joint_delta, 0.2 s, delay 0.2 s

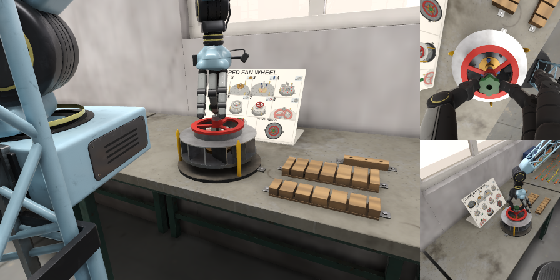R joints 61 37 59 124 -47 45 -160, 570 -125 203, 0 0 -100, -99 -14 0, 41, tips 0 -34 175, 30 99 175, 0 30 178, -30 102 174. Torso joints 610. Base. Camera -235 -378 400, 88 31 -35, 31 -95 -6

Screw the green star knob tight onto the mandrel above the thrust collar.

R486496481500507489551485t500515496i500501499m500479493r500507496 B500500500
